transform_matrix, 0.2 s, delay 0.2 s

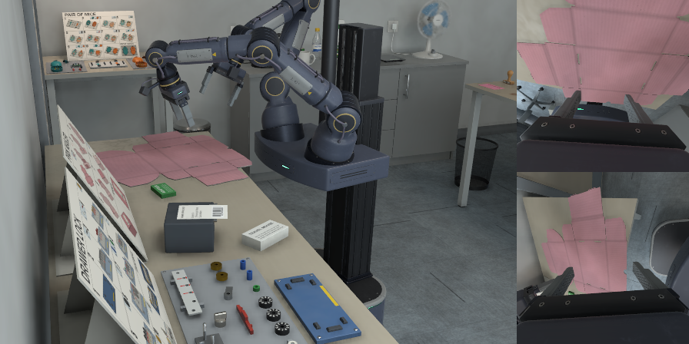R 314 -172 164, 47 0 -88, -88 0 -47, 110. L 490 -49 138, -34 0 -94, 0 -100 0, 80. Base. Camera 1228 1650 659, -48 -80 -35, -86 51 1
right matrix: -0.001 -0.882 0.471 0.314 -1.000 0.001 -0.001 -0.172 0.001 -0.471 -0.882 0.164; gripper: 0.110
left matrix: 0.939 -0.002 -0.343 0.490 -0.001 -1.000 0.002 -0.049 -0.343 -0.002 -0.939 0.138; gripper: 0.080
base: 0.000 0.000 0.000

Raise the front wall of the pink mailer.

right matrix: -0.001 -0.883 0.470 0.315 -1.000 0.001 -0.001 -0.171 0.001 -0.470 -0.883 0.120
left matrix: 0.939 -0.002 -0.344 0.491 -0.001 -1.000 0.003 -0.049 -0.344 -0.002 -0.939 0.095
